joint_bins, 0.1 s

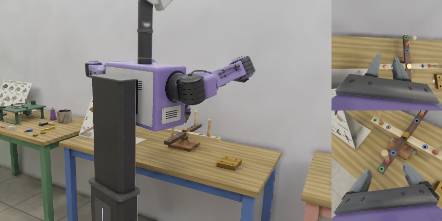R joints 107 12 64 116 48 45 51, 398 126 220, 30 52 -80, 87 -50 0, 88. L joints 102 83 82 113 49 77 19, 559 400 326, 57 6 -82, 11 -99 0, 36. Torso joints 832. Base. Camera -805 -974 636, 69 69 -22, 71 -71 3

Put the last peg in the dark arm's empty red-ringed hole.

133 132 130 132 134 130 125 255 128 128 128 128 128 128 128 96 128 128 128 128
